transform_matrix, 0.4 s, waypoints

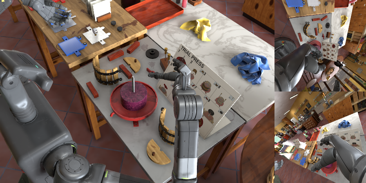R 446 -140 535, -8 95 -31, 99 4 -13, 96, tips 15 -12 123, 21 106 124, 4 106 125, -13 107 122, -28 104 102. L 352 395 518, 55 -84 -3, -32 -24 92, 30, tips 15 -24 124, 21 -69 125, 4 -70 125, -12 -70 122, -28 -72 109. Base. Camera -13 -579 1185, 39 50 -78, 79 -62 0
right matrix: 0.108 0.991 -0.075 0.446 0.318 0.037 0.948 -0.140 0.942 -0.127 -0.311 0.535; gripper: 0.096; thumb: 0.015 -0.012 0.123; index: 0.021 0.106 0.124; middle: 0.004 0.106 0.125; ring: -0.013 0.107 0.122; little: -0.028 0.104 0.102
left matrix: 0.776 -0.316 0.546 0.352 0.490 -0.244 -0.837 0.395 0.398 0.917 -0.034 0.518; gripper: 0.030; thumb: 0.015 -0.024 0.124; index: 0.021 -0.069 0.125; middle: 0.004 -0.070 0.125; ring: -0.012 -0.070 0.122; little: -0.028 -0.072 0.109
base: 0.000 0.000 0.000

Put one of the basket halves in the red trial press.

right matrix: 0.108 0.991 -0.075 0.446 0.317 0.037 0.948 -0.140 0.942 -0.127 -0.311 0.535
left matrix: 0.681 -0.435 0.589 0.374 0.692 0.118 -0.712 0.393 0.240 0.893 0.381 0.498; gripper: 0.031; index: 0.021 -0.069 0.126; ring: -0.012 -0.071 0.122
